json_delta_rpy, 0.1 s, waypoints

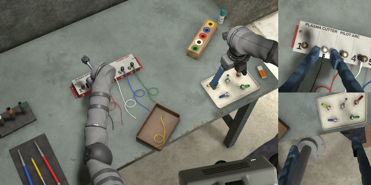R 470 -369 234, 0 0 -100, 0 -100 0, 124. L 784 72 56, 42 5 -90, 10 -99 -1, 25. Camera -113 305 1624, 43 -21 -88, -45 -89 0

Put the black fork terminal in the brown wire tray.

{"right": {"position": {"x": 0.5, "y": 0.4, "z": -0.1}}, "left": {"position": {"x": -8.0, "y": 0.7, "z": -9.7}, "rotation": {"roll": -1.0, "pitch": 4.7, "yaw": -4.4}}}
